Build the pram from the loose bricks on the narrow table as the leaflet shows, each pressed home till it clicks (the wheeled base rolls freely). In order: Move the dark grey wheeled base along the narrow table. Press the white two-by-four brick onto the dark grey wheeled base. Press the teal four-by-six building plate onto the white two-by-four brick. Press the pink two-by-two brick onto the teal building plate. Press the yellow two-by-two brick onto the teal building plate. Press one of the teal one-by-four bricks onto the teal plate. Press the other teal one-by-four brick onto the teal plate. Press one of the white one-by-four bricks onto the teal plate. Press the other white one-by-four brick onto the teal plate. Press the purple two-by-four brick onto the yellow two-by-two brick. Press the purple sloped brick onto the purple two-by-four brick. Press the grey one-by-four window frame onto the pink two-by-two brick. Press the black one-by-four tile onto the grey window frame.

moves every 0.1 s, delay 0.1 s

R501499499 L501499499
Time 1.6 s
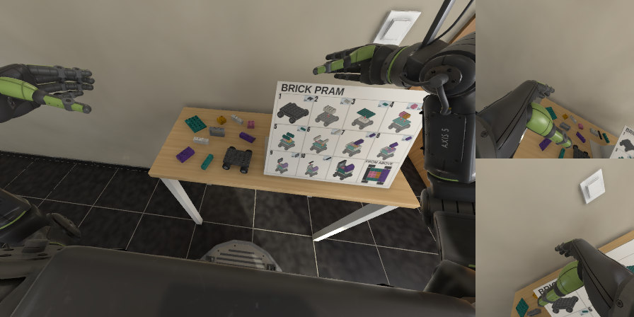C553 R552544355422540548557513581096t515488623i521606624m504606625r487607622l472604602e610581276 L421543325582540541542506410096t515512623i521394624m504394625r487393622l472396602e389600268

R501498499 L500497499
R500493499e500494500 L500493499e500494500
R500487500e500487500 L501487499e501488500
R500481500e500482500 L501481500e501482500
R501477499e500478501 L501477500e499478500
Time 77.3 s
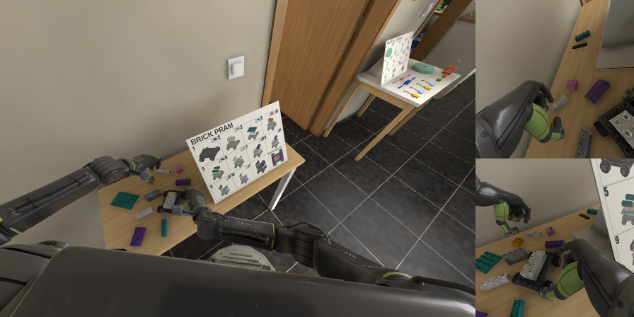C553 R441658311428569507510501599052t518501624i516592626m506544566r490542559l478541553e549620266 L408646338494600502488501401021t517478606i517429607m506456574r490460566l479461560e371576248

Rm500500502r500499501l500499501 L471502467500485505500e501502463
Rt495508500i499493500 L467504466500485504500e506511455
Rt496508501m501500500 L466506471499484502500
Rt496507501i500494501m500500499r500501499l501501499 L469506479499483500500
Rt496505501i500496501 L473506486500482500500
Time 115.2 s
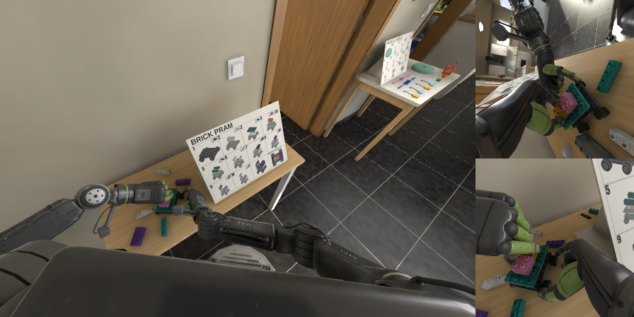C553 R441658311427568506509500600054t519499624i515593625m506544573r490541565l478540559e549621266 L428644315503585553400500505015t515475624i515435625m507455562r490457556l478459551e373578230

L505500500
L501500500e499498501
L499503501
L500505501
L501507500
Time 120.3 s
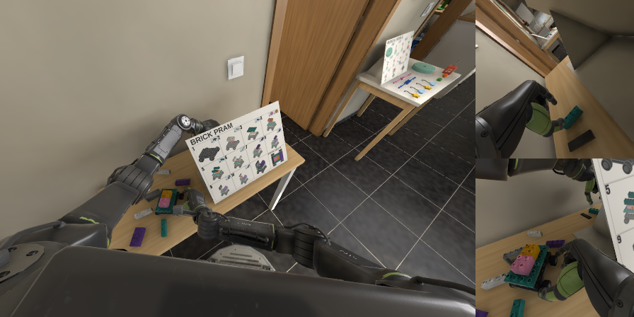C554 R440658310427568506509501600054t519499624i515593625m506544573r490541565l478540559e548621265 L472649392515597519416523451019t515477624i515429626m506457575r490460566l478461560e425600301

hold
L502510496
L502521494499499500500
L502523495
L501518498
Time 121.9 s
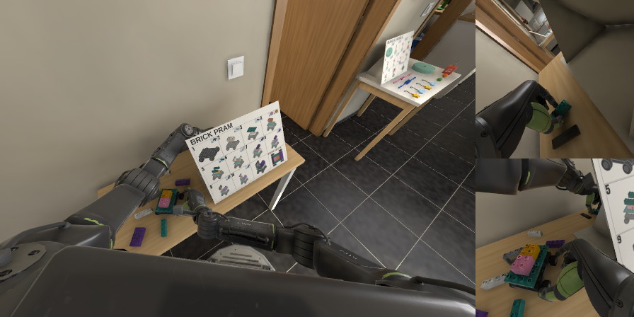C554 R440658310427568506509501600054t519499624i515593625m506544573r490541565l478540559e548621265 L473660390515597519417522450007t515470625i516439626m506457575r490460566l478461560e429602300

Lt500499499
Lt501493498i501508498m500500499r500500499l501500499
Lt501486496i502514495m500500497r500500497l501500497
Lt502482494i503517493
Lm500500497r500500497l501500497
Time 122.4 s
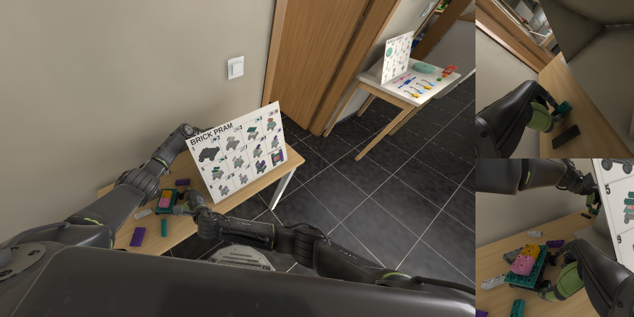C554 R440658310427568506509501600054t519499624i515593625m506544573r490541565l478540559e548621265 L473660390515597519417522450004t515468624i517443625m506457572r490460564l479461558e429602300

Lt502481494i502516494m500500497r500500497l501500497
Lm500500497r500500497
Lt503482494m500500497r500500497l500500498
Lt504482494m500500497r500500497l500500498
L501498499
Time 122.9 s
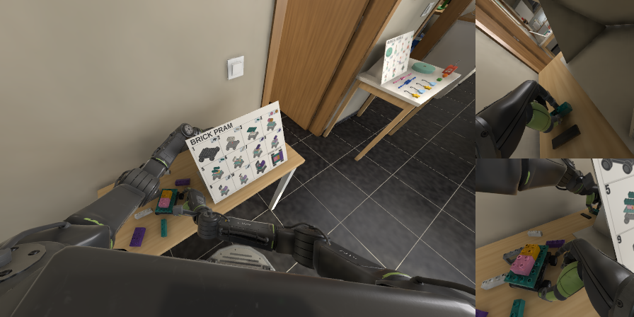C554 R440658310427568506509501600054t519499624i515593625m506544573r490541565l478540559e548621265 L473660390515597519417522450003t514468624i516443625m506456568r490460560l479461554e429602300

L501492499m500500497r500499498l500499498
L499485498
L491480494t504482494m500500497r500499498
L481480488
L469487480m500499498r499499499l500499499
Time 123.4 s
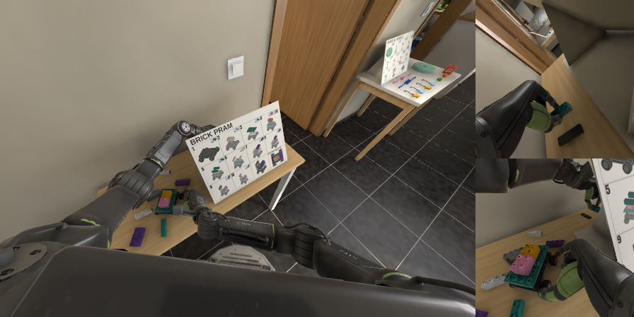C554 R440658310427568506509501600054t519499624i515593625m506544573r490541565l478540559e548621265 L469653388515597519417522450004t514468624i516443625m506456564r491459557l479460552e421602297

L460497474500499500500e462504475
L455502472
L454502473t504482494r500498499l500499499
L455503473499500500500
L457504474
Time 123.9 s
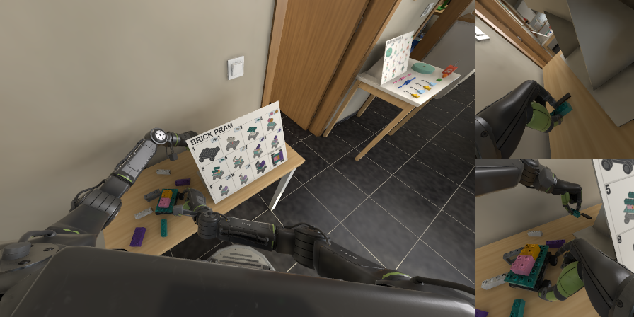C554 R440658310427568506509501600054t519499624i515593625m506544573r490541565l478540559e548621265 L445653374514597519417522448004t514468624i516443625m506455563r490457556l478458551e402604282

L467508480
L479512487500499500500
L490509494
hold
L501499499t505482494
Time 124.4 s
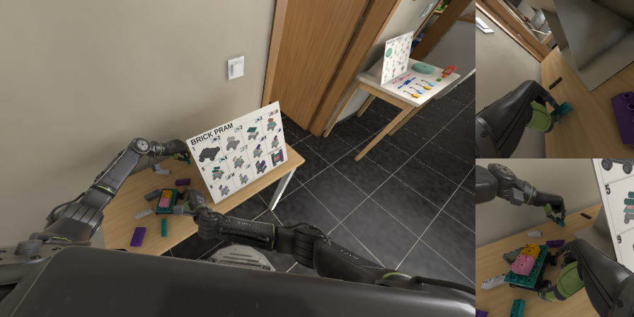C554 R441658310427568506509501600054t519499624i515593625m506544573r490541565l478540559e548621265 L434657368514597519418522448004t514468624i516443625m506455563r490457556l478458551e397604276

hold
hold
L500501499
L501503499
L501505500
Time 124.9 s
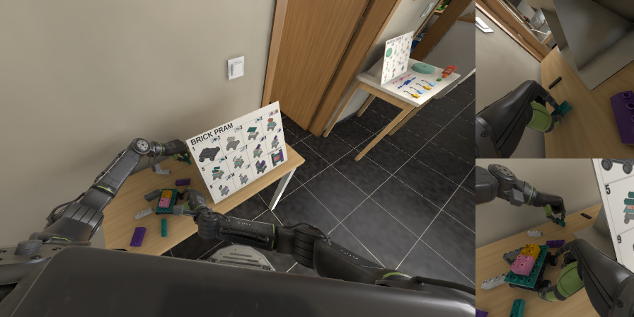C554 R441658310427568506509501600054t519499624i515593625m506544573r490541565l478540559e548621265 L434658368514597519418522448004t516468624i516443625m506455563r490457556l478458551e398604276

L501505499500501499500
L501504499
L501504499500500500500
R501499499500500500500 L500498499
hold
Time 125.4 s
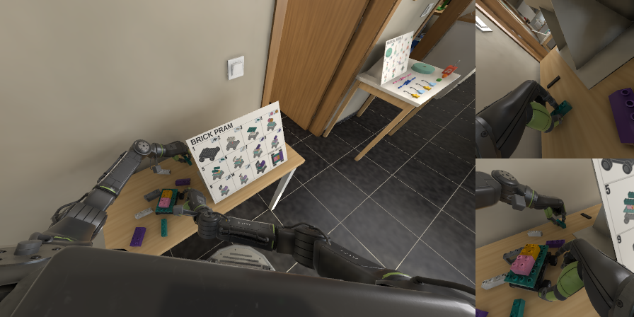C553 R441658310427568506509501600054t519499624i515593625m506544573r490541565l478540559e548621266 L434660368515597519418523448004t516467624i516442626m506455563r490457556l478458551e399605277

hold
hold
hold
hold
R500503499
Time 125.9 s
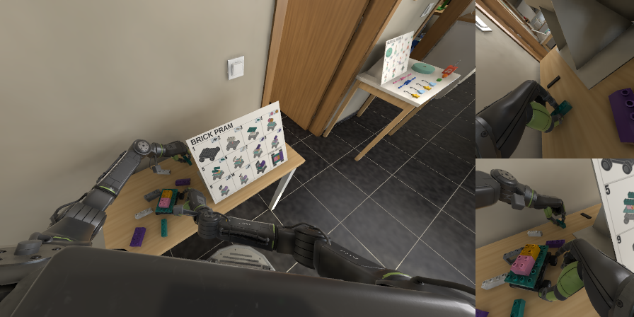C554 R441658310427568506509501600054t519499624i514593625m506544573r490541565l478540559e549621265 L434660368515597519418523448004t517467624i516442626m506455563r490457556l478458551e399605276

R500506499
Lt501483494
R501505500
hold
hold
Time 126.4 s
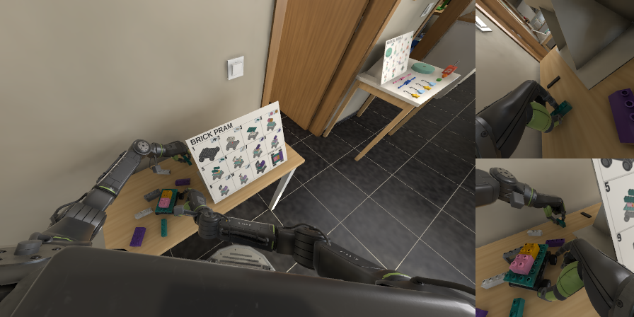C553 R440659310426568505509501600055t521499624i515593625m506544573r490541565l478540559e548621265 L434660368515597519418523448004t516467624i516442626m506455563r490457556l478458551e398605276

R500503500 Lt502487496i502513495
Lt501496499i501504499
Lt500501500i500499500
Lt500503500i500497500
Lt500505500i499495500
Lt500507500i499491500m500501505r500502504l500502504
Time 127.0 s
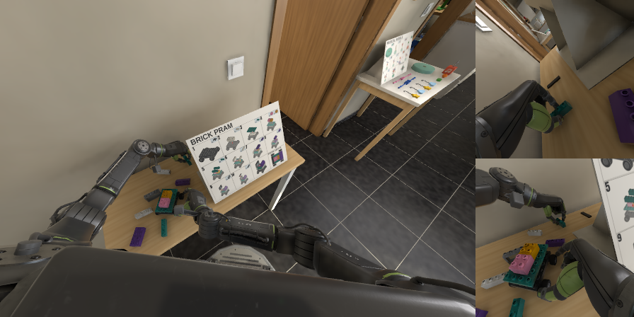C553 R440659310426568505508501600055t521499624i515593625m506544573r490541565l478540559e548621265 L434660368515597519418523448008t516470624i516440626m506455563r490457556l478458551e398605276

Lt500503500i499493500m500501504r500501504l500501503
Li499497500m500501508r500502507l501502505
L500498500r500500504
L500490499m500499504r500500503l500500502
L500482499500499500500t499500500m500500502r500500502l500500502
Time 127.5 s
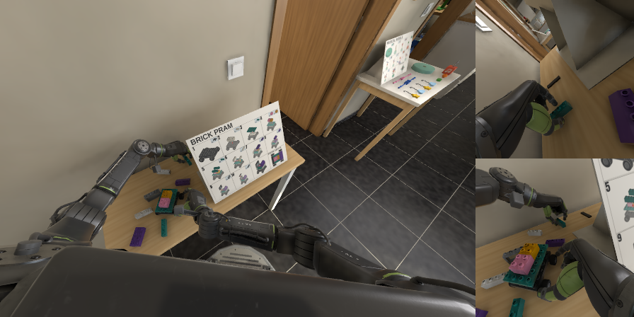C553 R440659310426568505508501600055t521499624i514593625m506544573r490541565l478540559e548621265 L434659368515597519418523448015t516474624i515432626m507457571r490459563l479461556e398604276

L501479499499495500500m500500502r500500502
L501481498497491500500m500500502r500500502
L501485498496487500500r500500502l500500502
L501488498496485499500t500505500i500495499m500500501r500501501
L501489498496483498500t500517500i500483499r500501501l501500501
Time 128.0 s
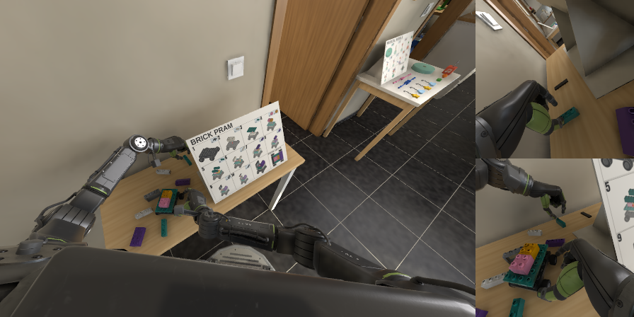C553 R441659310426568505508501600055t521499624i514593625m506544573r490541565l478540559e548621265 L434650368512598517427520435015t515474624i515432626m507457573r490459566l478461559e393601273

L501489497496483498500t500525500i500475500l501500501
L502487496496483498500i500480500
L502484496496483498500
L502481496496483498500
L502478495496483497500
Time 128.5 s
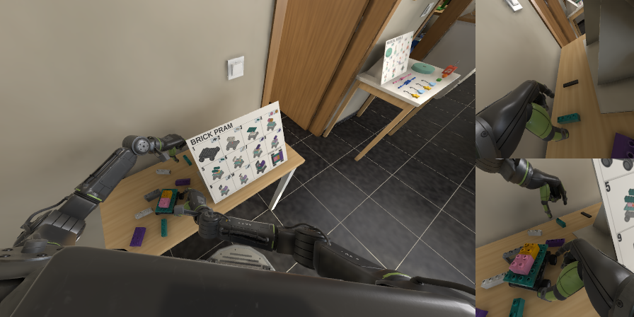C553 R441659310426568505508501600055t521499624i514593625m506544573r490541565l478540559e548621265 L434643366511599513451516414053t515500624i515407625m507457574r490460566l479461560e390601270

L503477494496483497500
L503476495496482497500
L502477496496482497500
L502479496495483497500
L501484498494484497500
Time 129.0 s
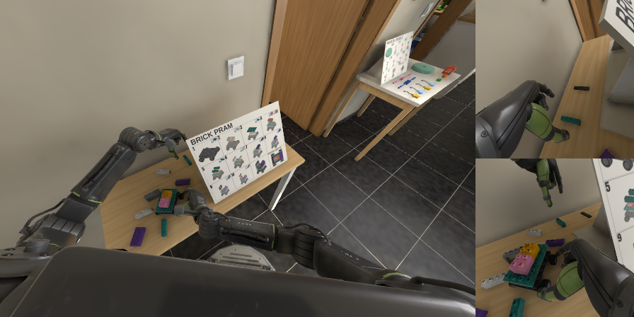C553 R441659311426568505508501600055t521499624i514593625m506544573r490541565l478540559e548621265 L435631364512599509483511402054t515500624i515406625m507457574r490460566l479461560e391602270

L500490499493484497500
L499498501492484496500
L497505503492484496500
L496512503492484496500
L496516503493484495500
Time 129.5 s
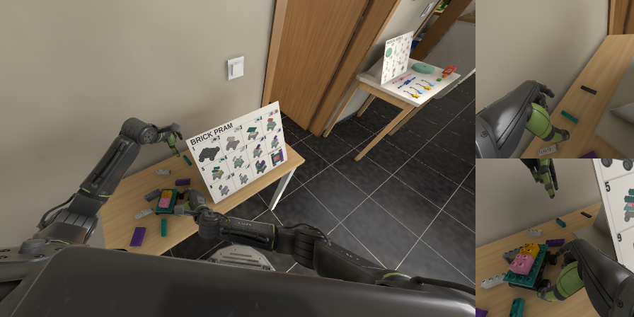C553 R440659310426568505508501600055t521499624i514593625m506544573r490541565l478540559e548621265 L434630364518598500513497401054t515500624i515406625m507457574r490460566l479461560e397605274

L496519504495484495500
L495521504497483495500
L496520502500482495500
L497518500503482496500e509511490
L498515499506483498500
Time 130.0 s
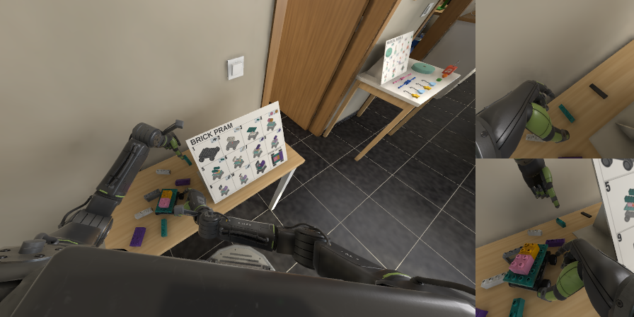C554 R440659310426568505508502600055t521499624i514593625m506544573r490541565l478540559e548621265 L432641365528596501543489411054t515500624i515406625m507457574r490460566l479461560e403611272

L499513499507483500500
L500511498507483500500
L500509498507483500500
L500505498506486500500
L500502498504490500500
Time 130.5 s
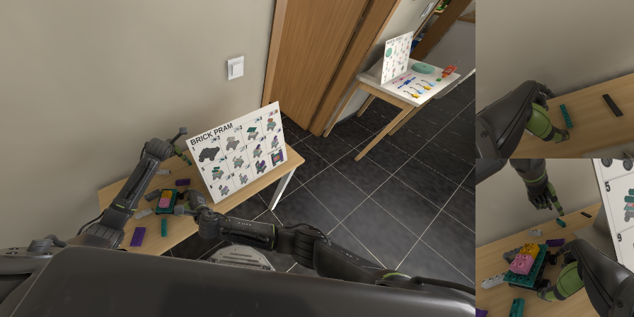C553 R440659310426568505508501600055t521499624i514593625m506544573r490541565l478540559e548621265 L431648366525594521569498428054t515500624i515406625m507457574r490460566l479461560e411618266

L500501499501494500500
hold
L501499500
hold
L501500500500501501500
